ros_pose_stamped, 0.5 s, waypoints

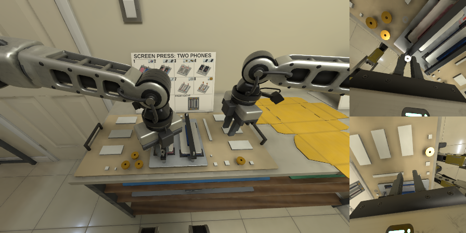R 394 -200 928, 0 1 -100, -99 -12 0, 26. L 326 30 913, 0 0 -100, 51 -86 0, 16. Base. Camera 124 -3 1229, 75 -2 -66, -3 -100 0
right_pose: {position: {x: 0.3939, y: -0.2003, z: 0.9276}, orientation: {x: -0.748, y: 0.664, z: 0.002, w: 0.004}}
right_gripper: {position: 0.0264}
left_pose: {position: {x: 0.3257, y: 0.0297, z: 0.9126}, orientation: {x: -0.965, y: -0.264, z: 0.001, w: 0.000}}
left_gripper: {position: 0.0162}
base: {forward: 0.0000, left: 0.0000, turn_left: 0.000}

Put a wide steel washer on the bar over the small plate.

right_pose: {position: {x: 0.3934, y: -0.2183, z: 0.9276}, orientation: {x: -0.709, y: 0.705, z: 0.002, w: -0.001}}
left_pose: {position: {x: 0.3257, y: 0.0297, z: 0.9106}, orientation: {x: -0.966, y: -0.259, z: 0.001, w: -0.001}}
left_gripper: {position: 0.0136}
